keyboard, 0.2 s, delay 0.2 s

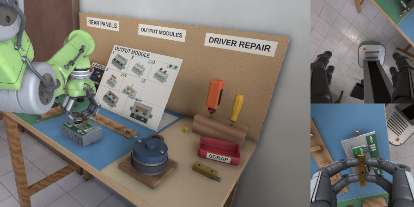R -227 361 687, 0 100 0, -77 0 -64, 8, tips 18 -12 130, 18 12 130, -18 12 130, -18 -13 130. L -607 203 621, 0 100 0, 100 0 4, 126, tips 18 74 147, 18 -74 147, -18 -74 147, -18 74 147. Base. Camera 1227, 3 38 93, 100 -9 0

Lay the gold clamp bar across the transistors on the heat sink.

R> d3 s1 q3 x8
